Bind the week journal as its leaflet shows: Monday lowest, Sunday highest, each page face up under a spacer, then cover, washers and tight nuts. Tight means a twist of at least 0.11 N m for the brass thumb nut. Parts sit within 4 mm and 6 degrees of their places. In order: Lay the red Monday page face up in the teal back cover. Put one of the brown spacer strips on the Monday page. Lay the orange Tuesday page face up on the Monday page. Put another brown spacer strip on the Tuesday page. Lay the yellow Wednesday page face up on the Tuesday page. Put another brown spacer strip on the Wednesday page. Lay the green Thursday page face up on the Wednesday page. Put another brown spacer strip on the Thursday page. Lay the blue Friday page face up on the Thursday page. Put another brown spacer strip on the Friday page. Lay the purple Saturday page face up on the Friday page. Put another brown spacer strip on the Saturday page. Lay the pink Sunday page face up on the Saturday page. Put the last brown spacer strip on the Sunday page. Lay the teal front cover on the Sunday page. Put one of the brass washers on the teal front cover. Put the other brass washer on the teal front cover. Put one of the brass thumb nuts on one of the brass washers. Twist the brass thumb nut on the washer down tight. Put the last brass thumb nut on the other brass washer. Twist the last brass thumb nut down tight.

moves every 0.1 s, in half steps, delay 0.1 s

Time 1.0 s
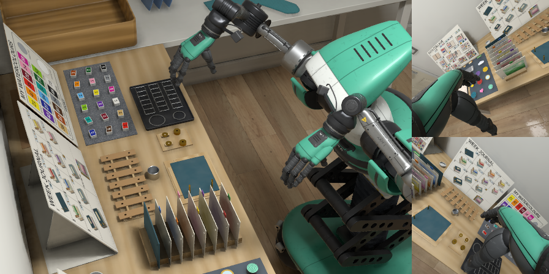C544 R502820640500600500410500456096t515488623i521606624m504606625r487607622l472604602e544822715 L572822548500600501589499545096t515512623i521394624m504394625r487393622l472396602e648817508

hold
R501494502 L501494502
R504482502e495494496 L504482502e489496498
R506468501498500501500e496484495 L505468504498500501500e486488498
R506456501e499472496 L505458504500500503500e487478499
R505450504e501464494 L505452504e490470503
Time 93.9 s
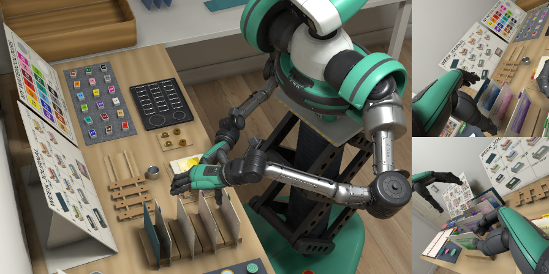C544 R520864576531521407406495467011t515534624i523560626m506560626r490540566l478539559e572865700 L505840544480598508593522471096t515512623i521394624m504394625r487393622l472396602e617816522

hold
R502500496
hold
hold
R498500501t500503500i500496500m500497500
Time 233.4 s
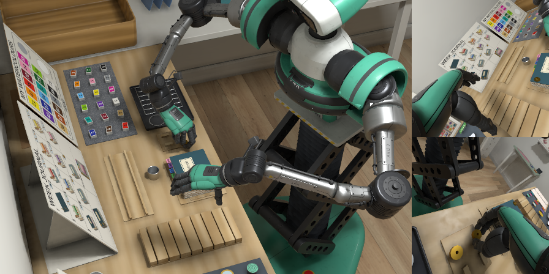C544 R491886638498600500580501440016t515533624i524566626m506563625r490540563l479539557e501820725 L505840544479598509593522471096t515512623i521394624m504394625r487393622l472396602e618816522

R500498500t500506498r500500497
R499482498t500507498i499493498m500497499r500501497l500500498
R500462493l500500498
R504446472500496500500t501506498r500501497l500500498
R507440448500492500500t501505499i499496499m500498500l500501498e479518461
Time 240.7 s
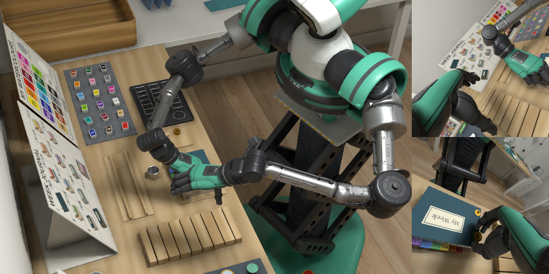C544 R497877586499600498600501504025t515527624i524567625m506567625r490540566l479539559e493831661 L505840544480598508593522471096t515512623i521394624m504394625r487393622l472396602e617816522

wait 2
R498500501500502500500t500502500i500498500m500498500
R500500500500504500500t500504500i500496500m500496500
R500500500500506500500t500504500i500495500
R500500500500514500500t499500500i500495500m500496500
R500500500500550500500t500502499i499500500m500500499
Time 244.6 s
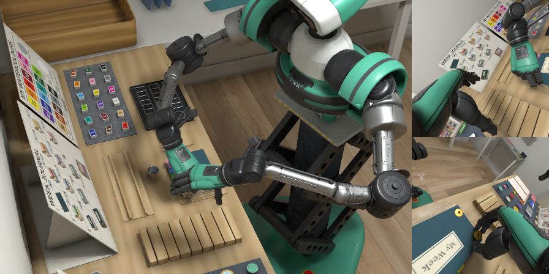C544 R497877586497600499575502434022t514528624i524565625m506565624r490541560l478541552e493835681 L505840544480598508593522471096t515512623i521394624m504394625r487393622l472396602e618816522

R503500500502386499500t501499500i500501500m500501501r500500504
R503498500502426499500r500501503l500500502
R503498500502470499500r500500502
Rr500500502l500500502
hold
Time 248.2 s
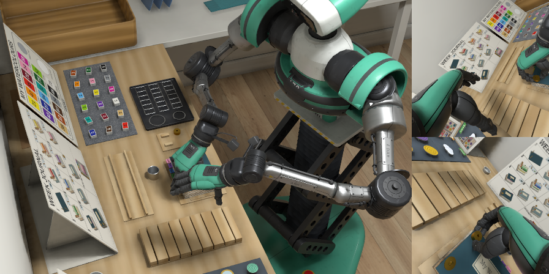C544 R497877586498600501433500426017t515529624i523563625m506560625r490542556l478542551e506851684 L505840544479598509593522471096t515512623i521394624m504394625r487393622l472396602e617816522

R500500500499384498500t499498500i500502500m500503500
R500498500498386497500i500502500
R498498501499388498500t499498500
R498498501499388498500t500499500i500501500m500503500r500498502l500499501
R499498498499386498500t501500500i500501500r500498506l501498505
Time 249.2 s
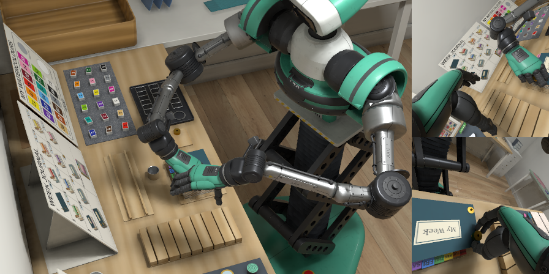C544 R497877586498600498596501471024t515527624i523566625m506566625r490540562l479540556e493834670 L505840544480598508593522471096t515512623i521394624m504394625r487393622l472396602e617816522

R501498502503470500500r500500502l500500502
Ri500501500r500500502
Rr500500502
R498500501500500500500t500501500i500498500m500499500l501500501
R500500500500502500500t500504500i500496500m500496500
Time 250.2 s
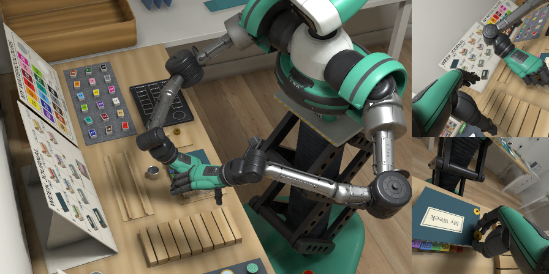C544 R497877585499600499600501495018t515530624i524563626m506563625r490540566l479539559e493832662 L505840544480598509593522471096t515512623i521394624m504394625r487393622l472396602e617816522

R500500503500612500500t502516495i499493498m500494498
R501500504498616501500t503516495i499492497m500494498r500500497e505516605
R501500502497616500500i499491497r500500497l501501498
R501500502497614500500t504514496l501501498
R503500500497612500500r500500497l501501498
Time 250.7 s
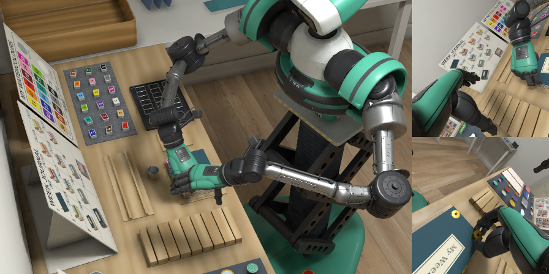C544 R497877586498600500548501412013t513533623i524562625m506560624r490540561l479540555e494837685 L505840544479598509593522471096t515512623i521394624m504394625r487393622l472396602e618816522

R503500500498610501500r500501497l500500498
R503498500500612500500
R503498500500616500500t505515495r500501497l500500498
R502500499498618501500
R502498499498616501500
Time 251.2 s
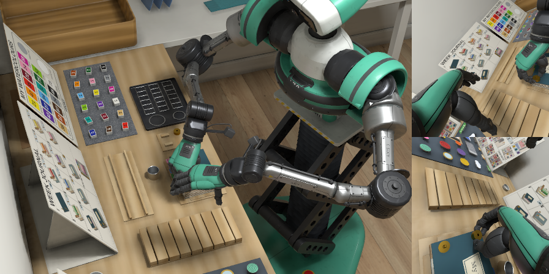C544 R497877586499600501449501414013t514532624i524562625m506560624r490541558l478541552e500844691 L505840544480598508593522471096t515512623i521394624m504394625r487393622l472396602e618816522

R503498498500584503500t505515495r500501499l500501499
R502498496500538503500
R500498497
hold
hold
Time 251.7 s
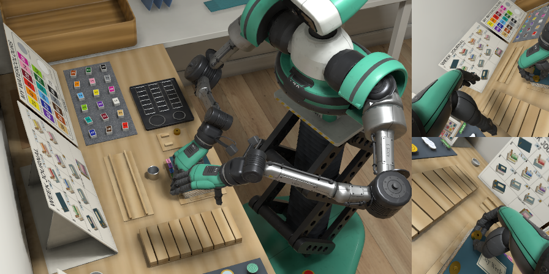C544 R497877587499600500415499448013t514532624i524562625m506560624r490542556l478542551e507852681 L505839544480598508593522471096t515512623i521394624m504394625r487393622l472396602e617816522

hold
Rt506515495r500501499
R500500500
hold
hold
hold
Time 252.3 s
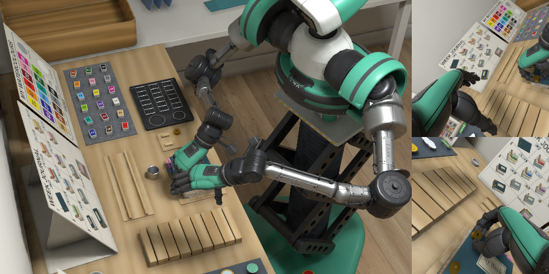C544 R497877587499600500415499448013t515532624i524562625m506559624r490543556l478542551e507852681 L505839544480598508593522471096t515512623i521394624m504394625r487393622l472396602e618816522

hold
R500500500
hold
hold
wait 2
Ri497490497
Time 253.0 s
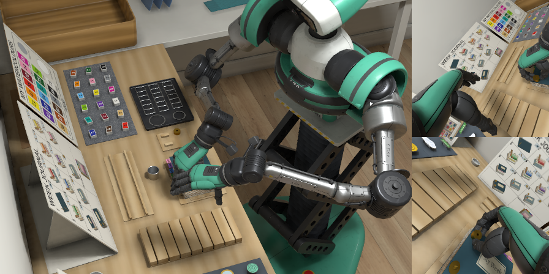C544 R497877587499600500415499448013t516532624i524562625m506559624r490543556l478542551e507852682 L505840544480598508593522471096t515512623i521394624m504394625r487393622l472396602e618816522

hold
hold
R500498497500496500500t503511497i499492498m500497499
R499498496500486500500t501504499i500497499m500499500
R499498496502446499500t500499500i501500500m500501500
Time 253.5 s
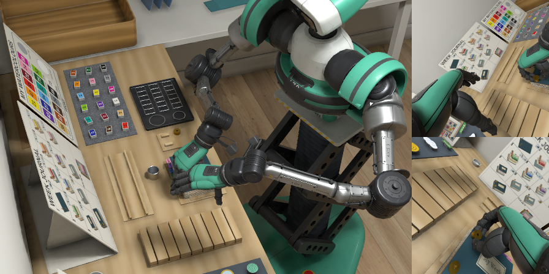C544 R497877587499600500416499446014t517532624i523563625m506559624r490543556l478542551e507852682 L505840544480598508593522471096t515512623i521394624m504394625r487393622l472396602e618816522

R500498497502406499500i500502500m500502500
R502500499500386500500t500499500i500502500m500503500
R500500500497384500500t499499500i500503500m500503500
R500498500499386498500i500502500
R499496498499388498500t499499500
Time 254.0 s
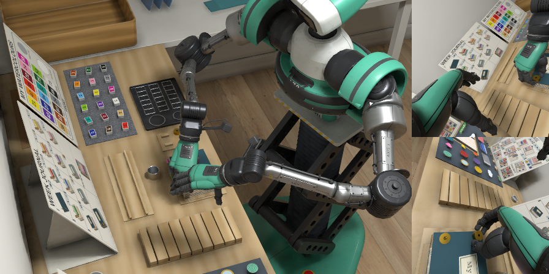C544 R497877586498600501489501401020t517529624i524566625m506563624r490543556l478542551e499842693 L505839544479598508593522471096t515512623i521394624m504394625r487393622l472396602e618816522

R499498498499386498500m500501500r500500501
R499498498499384498500m500502501r500499502l500499503
R500498500499382498500t499499500r500497503l500499504
R502498499500382497500m500502501r500498506l500499503
R502498499500382497500t499499500r500499504l501498503
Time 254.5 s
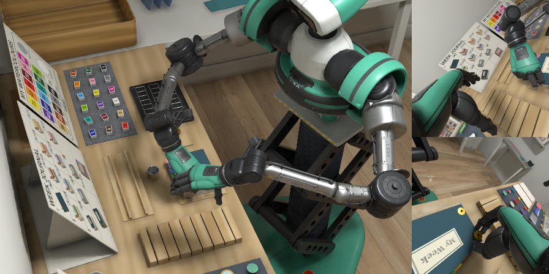C544 R497877586497600499582502442022t516528624i523566625m506565625r490541558l478541554e493835681 L505840544480598508593522471096t515512623i521394624m504394625r487393622l472396602e618816522

R503498500502386499500m500502500r500500503l501499503
R503498500502426499500t500499500r500500502l501499504
R503498500502470499500r500500502
Rr500500502
Rr500500502l500500501
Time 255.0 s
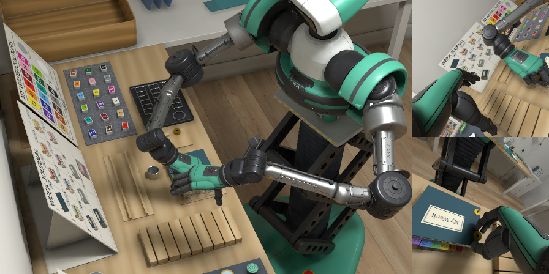C544 R497877585499600498600501504024t515527624i523566625m506567625r490540563l479539558e493831661 L505840543480598509593522471096t515512623i521394624m504394625r487393622l472396602e617816522

Rr500500502
R500500500
R500500500501502502500t500504500i500495500m500496500
R500500500500504500500
R500500500500504500500i500495500
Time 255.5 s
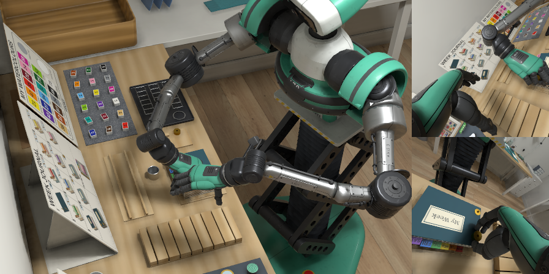C544 R497877586499600499600501504021t515529624i524564626m506565625r490540566l479539559e493831661 L505840544480598509593522471096t515512623i521394624m504394625r487393622l472396602e618816522

R501500502500506500500t500499500i500499499
R501500502500526500500t500505499i500497499m500499500
R498500501500568500500t501512497i499494498m500496498r500500497l500500498
R498500501500602500500t502517495i499492498m500494498l501500497e495522595
R500500503498616501500m500495498
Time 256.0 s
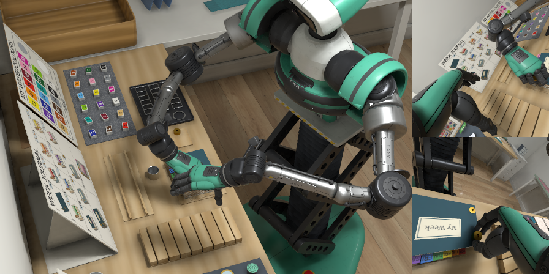C544 R497877586498600499595501469015t514531624i524562625m506561624r490540564l479539558e493833667 L505840543480597509593522471096t515512623i521394624m504394625r487393622l472396602e618816522

R501500502497616500500t504515495i498491497m500495498r500500497l501501497
R501500502497614500500i498490497
R501500502499612498500r500500497l500500498
R503500500500610500500t505514496r500500497l500500498e532532544
R503500500498612501500
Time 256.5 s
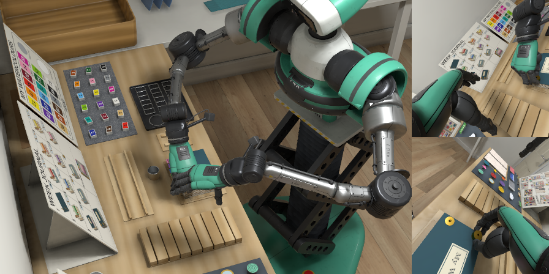C544 R497877586498600500529501404014t513532623i524562625m506561624r491540561l479540555e494837691 L505839544479597509593522471096t515512623i521394624m504394625r487393622l472396602e618816522

R503500500498614501500r499501497l500501498
R502500499498616501500
R502500499501618502500
R502500499501604502500t505515495r500501499l500501499
R502498499500560503500
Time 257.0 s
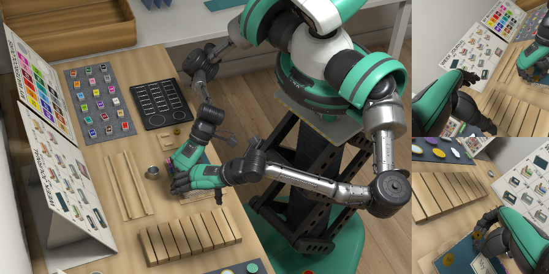C544 R497877586500600500425500434014t514532624i524561625m506560624r490541557l478541552e505850687 L505840544480598508593522471096t515512623i521394624m504394625r487393622l472396602e618816522

R500498497501520502500
R499498498501504502500m500496499r500502499l500501499
hold
hold
hold
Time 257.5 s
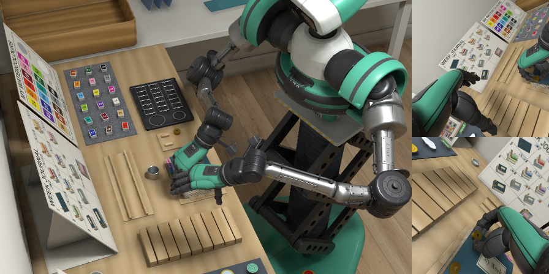C544 R497877586499600500415499448014t515531624i524561625m506560624r490543556l478542551e509853681 L505839544480598508593522471096t515512623i521394624m504394625r487393622l472396602e618816522

hold
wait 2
R500500497500496500500t503510497i499494498m500498499
R500498497500484500500t500502500i500499500m500499500
R500500497502446499500t500499500i500501500m500501500
R500500497502406499500t500499500i500502500m500502500
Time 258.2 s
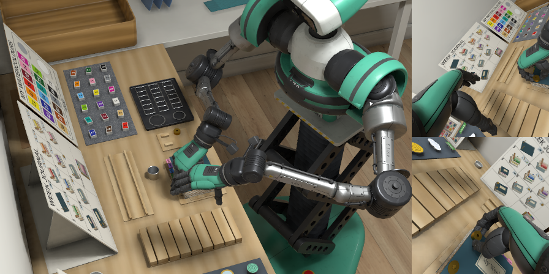C544 R497877586499600500420499440015t515530624i524562626m506560624r490543556l478542551e508852682 L505840544480598508593522471096t515512623i521394624m504394625r487393622l472396602e618816522

R500500500500386500500t500499500i500502500m500503500
R500498503500384500500t500498500i500503500m500503500
R498498501499386498500m500502500
R499498498499388498500i500502500m500502500
R499498498499386498500r500498502l500499502
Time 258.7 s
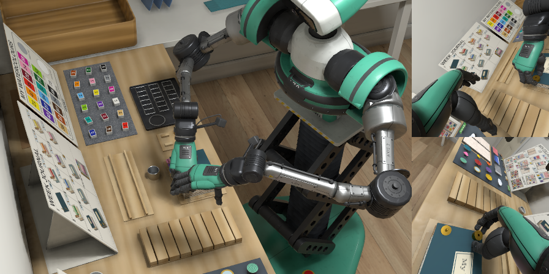C544 R497877586497600501510501401022t515528624i524565625m506564624r490543556l478542551e498841693 L505840544479598508593522471096t515512623i521394624m504394625r487393622l472396602e618816522

R499498498499384498500i500501500m500502501r500499504l500499503
R502498499499382496500r500498507l500498503
R502498499500382497500m500502501l501498505
R502498499500382500500r500500504l501499503
R502498499502386499500r500500502l500500503
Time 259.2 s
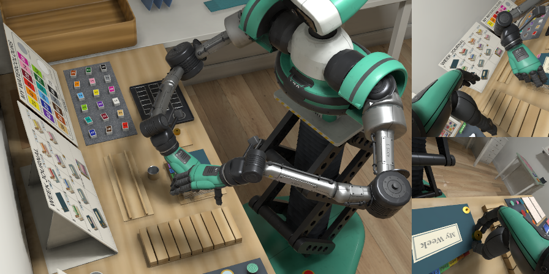C544 R497877586498600498592501461024t515527624i524566625m506566625r490541563l478540556e493835675 L505840544480598508593522471096t515512623i521394624m504394625r487393622l472396602e618816522

R503498500502424499500r500500502l500500502
R503498500502470499500
Rr500500502
Rr500499501l501500501
Rt500502500i500497500m500497500r500499501l501500501
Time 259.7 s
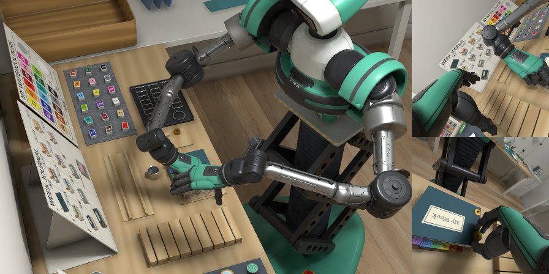C544 R497877586499600498600501504024t515527624i524566625m506567625r490541565l478539558e493831661 L505839544480598508593522471096t515512623i521394624m504394625r487393622l472396602e618816522

R500500500500502500500t500504500i500495500m500495500
R500500500500504500500t500504500i500495500m500495500
R500500500500506500500t500504500i500496500m500496500
R500500500500510500500t500502499i499498499m500499499
R500500500501546502500t501508498i499495498m500497498r500500498l500500499
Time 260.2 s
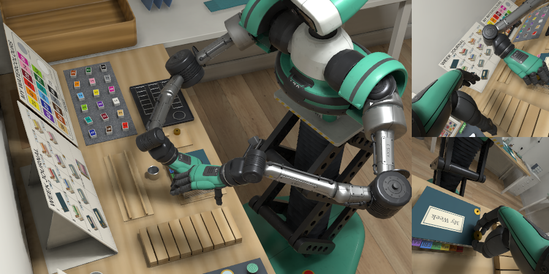C544 R497877586499600498600501501017t515530624i524563626m506562626r490540566l479539559e493832661 L505840544480598509593522471096t515512623i521394624m504394625r487393622l472396602e618816522

R500502500501590502500t501513496i498493497m500495497r500500497l500500497
R500500503500612500500t502514496i499492498m500495498
R500500503497616500500t503515495i499492498m500495498r500500497e503518606
R500500503497614500500r500500497l501501498
R501500502497612500500l501501498
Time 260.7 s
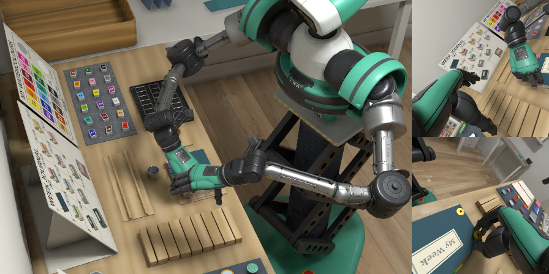C544 R497877586498600500573502432013t513532624i524562625m506560624r490540563l479540556e493837680 L505840544480598509593522471096t515512623i521394624m504394625r487393622l472396602e618816522

R501500502498612501500t504513496r500500497l501501498
R501500502498612501500l500500498
R503500500498612501500r500501497l500500498
R503500500500614500500
R502498499500618500500t504514496l500501498
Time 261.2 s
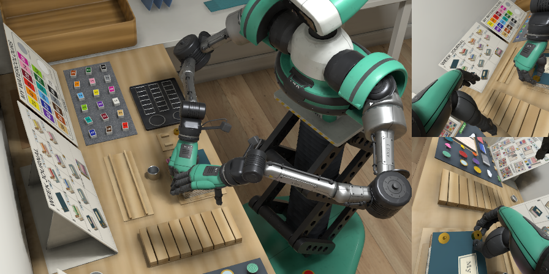C544 R497877586499600501469500405013t514532623i524562625m506560624r491540558l479540553e498841693 L505839544480598508593522471096t515512623i521394624m504394625r487393622l472396602e618816522

R502498499498618501500r499501498
R502498499500584503500
R502498499501536502500
R500498497501508502500t505514495i498492497r500502499
hold
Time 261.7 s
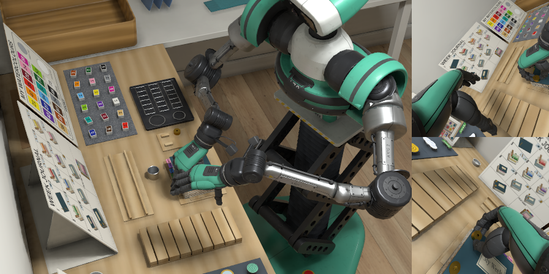C544 R497877586499600500415499448013t514532624i524561625m506560624r490542556l478541551e507852681 L505840544480598508593522471096t515512623i521394624m504394625r487393622l472396602e617816522

Rt505513496i498493497
R502498499501498502500t502506498i499497499m500498499r500499500
R502498499500492500500t499500500i501500500m500501500
R499498498500458500500t499499500i501501500m500502500
R499498498502416499500t500499500i500502500m500502500
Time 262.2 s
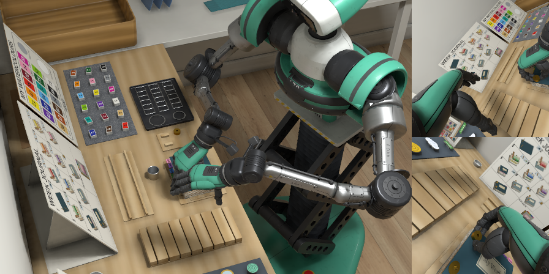C544 R497877586499600500416499446015t514531624i524562625m506560624r490542556l478541551e507852682 L505840544480598508593522471096t515512623i521394624m504394625r487393622l472396602e617816522

R500500500502390499500t500498500i500502500m500502500
R500500500500384500500t500498500i500503500m500503500
R498498501499386498500
R498498501499388498500i500502500m500502500r500499502l500499501
R497498500499386498500t501500500m500502500r500499504l500499503
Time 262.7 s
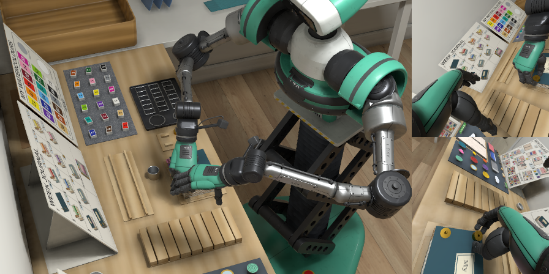C544 R497877586498600501504501400022t514527624i524565625m506564624r490542556l478541551e497840693 L505840544480598508593522471096t515512623i521394624m504394625r487393622l472396602e618816522

R499498498499384498500m500502501r500499503l500499503
R502498499499382498500i499501500r500499506l501499506
R502500499500382497500t500499501m500501501
R502498499500382497500r500500504l500500503
R503498500502382499500r500500502l500500502
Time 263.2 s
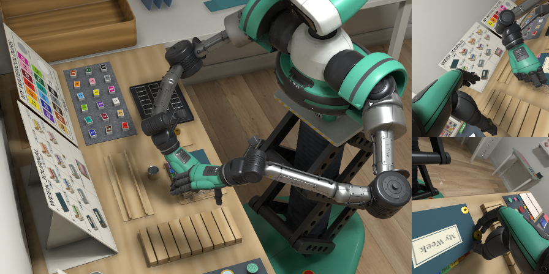C544 R497877586498600499589501455024t515527624i524567625m506566625r490540563l479539558e492835677 L505840544480598508593522471096t515512623i521394624m504394625r487393622l472396602e617816522

R503498500502412499500r500500502
R502498499502458499500
hold
hold
R500500503
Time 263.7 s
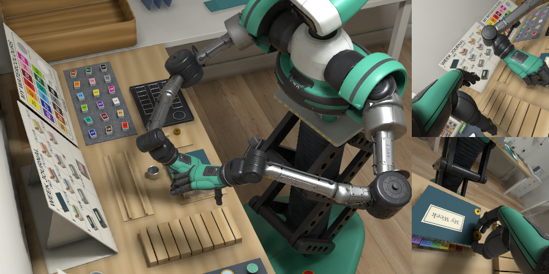C544 R497877585499600498600501504025t514526625i523567625m506567625r490540565l479539559e493831661 L505840544480598508593522471096t515512623i521394624m504394625r487393622l472396602e617816522

hold
Rt501505500i500497500m500497500
R500500500500502500500t501507500i500496500m500495500
R501500502500506500500i500496500m500495500
R501500502500506500500t500501499i500496500m500496500
R500500500500516500500t501506498i500499499m500499499
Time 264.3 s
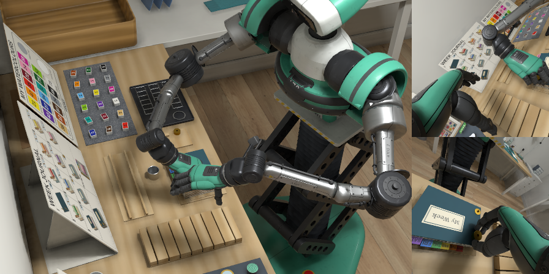C544 R497877586499600498600501502017t515530625i523564625m506562625r490540566l479539559e493831661 L505840544480598509593522471096t515512623i521394624m504394625r487393622l472396602e618816522

R500500500500556500500t502513496i499496499m500497498r500501498l500500498
R500500500500596500500t502519494i499494498m500494497r500500497e494520588
R500500503500612500500i499493498l501500497
R501498502498616501500i499493498m500494498r500500497
R501498502497614500500t504516495i499492497r500500497l501501498
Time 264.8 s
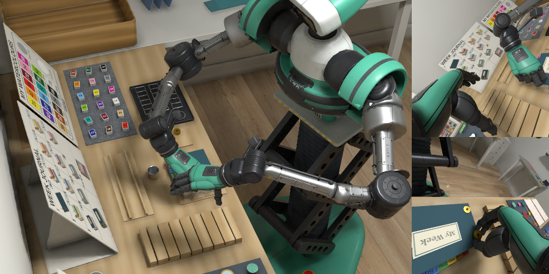C544 R497877586498600500584502445013t513533624i524563625m506561624r490540563l479540557e492835676 L504840544480598509593522471096t515512623i521394624m504394625r487393622l472396602e618816522

R503498500497612500500l500500498
R503498500497612500500t505516495i499492498r500500497l500500498e529528551
R503498500497612500500
R503498500498614501500m499494497r500501497l500501498e539548499
R503498498500616503500
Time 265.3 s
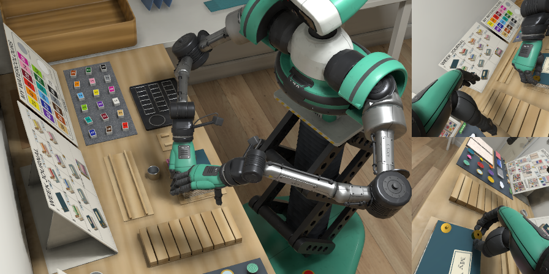C544 R497877586499600500495500400013t514533624i524563625m507560625r490540559l479540554e498840693 L505839544480598509593522471096t515512623i521394624m504394625r487393622l472396602e618815522

R502498496498618501500t505515495l500501498
R500498497498612501500i498493498m500495498r499501499
R500498497500574503500
R500498497501530502500
Rr500501499l500501499
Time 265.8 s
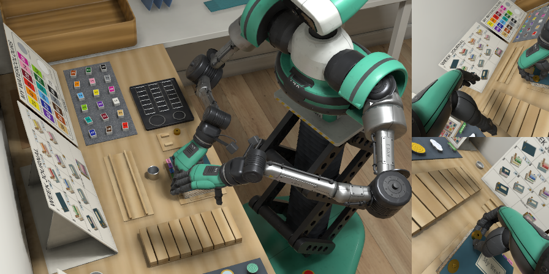C544 R497877586499600500416499445013t514532624i523562625m506560624r490541557l478541552e509853682 L505839544480598508593522471096t515512623i521394624m504394625r487393622l472396602e617816522

hold
Rt504512496i499495498m500497498
R500498497501496502500t501505499i500498500m500499500
R500498497501488502500t500499500i500501500m500501500r500499501l500499501
R498498497500450500500t500499500i500501500m500501500
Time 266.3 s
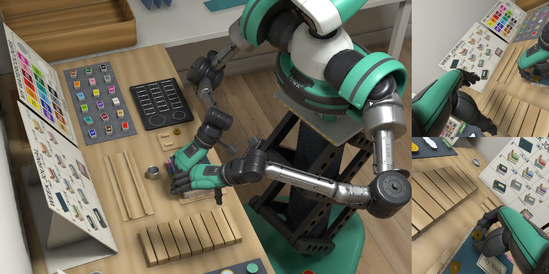C544 R497877586499600501415499447014t514532624i523563625m506560624r490542556l478542551e509853681 L505839544479598508593522471096t515512623i521394624m504394625r487393622l472396602e618816522

R499498498500408500500t500498500i500502500m500502500
R500498500500388500500t500499500i500503500m500502500e452444564
R500498500499384498500t500498500m500503500
R499498498499386498500i500501500m500502500
R499498498499388498500r500500501l501500501
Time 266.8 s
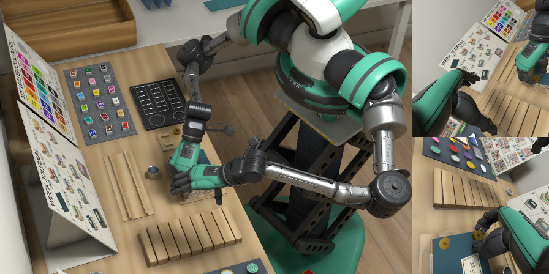C544 R497877586498600501477501403021t514529624i523566625m506563624r490541557l478541552e500843692 L505839544479598508593522471096t515512623i521394624m504394625r487393622l472396602e618816522

R497498500499386498500t500499500m500502501r500499502l500500503
R499498498499384498500r500499506
R500498497499382498500l500499503
R502498499500382497500t501499500m500501500r500500503
R503498500500382497500r500500502l501498504
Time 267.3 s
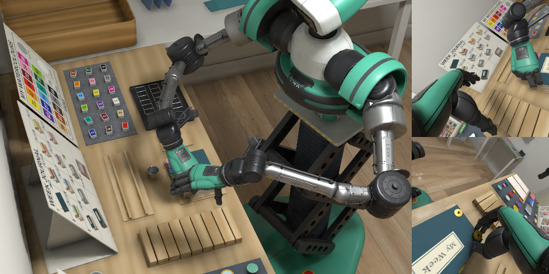C544 R497877586497600500565502424023t514527624i523566625m506566625r490540561l478541554e493836681 L505840544480598508593522471096t515512623i521394624m504394625r487393622l472396602e618816522

R502498499502384499500r500500502
R502496499502420499500
R502496499502466499500r500500502l500500502
hold
hold
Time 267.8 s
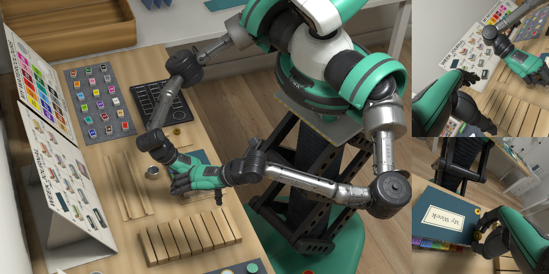C544 R497877585499600498600501504025t515527624i523566625m506566625r490540565l479539559e493831661 L505840543480598509593522471096t515512623i521394624m504394625r487393622l472396602e617816522

R501500502500502500500t500502500i500498500m500499500
R500500500500504500500t500505500i500495500m500495500
R500500500500506500500t500505500
R500500500500514500500t500505500i500496500m500495500
R500500500500552500500t500505498i500498499m500500499l501500499
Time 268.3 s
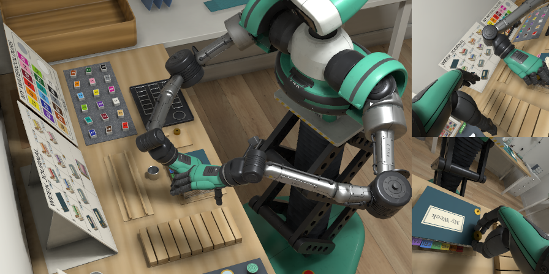C544 R497877586499600499600501502018t515530625i523563626m506563625r490540566l478539560e493831661 L505840544480598509593522471096t515512623i521394624m504394625r487393622l472396602e618816522

R498500501501592502500t501510497i499495498m500498498r500500498l501500497
R500500503500612500500t502514495i499493497m500496497r500500497
R500498503498616501500t504514495i499492497
R501498502498614501500r500500497l501500497
R501498502497612500500t504514496i498491498m499495499r500500497
